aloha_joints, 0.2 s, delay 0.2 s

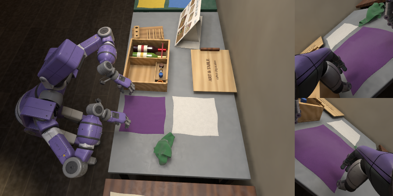R joints 104 50 -62 138 52 -96 69, 463 -114 68, 3 0 -100, 99 14 3, 32, tips 15 24 124, 22 70 125, 4 71 125, -12 71 122. L joints 129 53 -89 139 57 -83 80, 459 111 68, 4 0 -100, -99 14 -3, 33, tips 15 -23 124, 21 -70 125, 4 -71 125, -12 -71 122. Torso joints 289. Base. Camera 714 -688 1202, -9 56 -83, 100 9 -4
[2.257, 0.927, -1.556, 2.420, 0.988, -1.453, 1.390, 0.34, 0.015, -0.023, 0.124, 0.021, -0.070, 0.125, 0.004, -0.071, 0.125, -0.012, -0.071, 0.122, 1.822, 0.870, -1.078, 2.404, 0.910, -1.672, 1.196, 0.33, 0.015, 0.024, 0.124, 0.022, 0.070, 0.125, 0.004, 0.071, 0.125, -0.012, 0.071, 0.122, 0.289, 0.000, 0.000, 0.000]

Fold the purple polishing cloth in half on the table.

[2.162, 0.932, -1.612, 2.429, 0.850, -1.415, 1.424, 0.20, 0.016, -0.029, 0.123, 0.021, -0.067, 0.125, 0.004, -0.069, 0.125, -0.012, -0.070, 0.122, 1.750, 0.894, -1.158, 2.411, 0.792, -1.599, 1.215, 0.30, 0.015, 0.027, 0.123, 0.021, 0.068, 0.125, 0.004, 0.069, 0.125, -0.012, 0.070, 0.122, 0.289, 0.000, 0.000, 0.000]
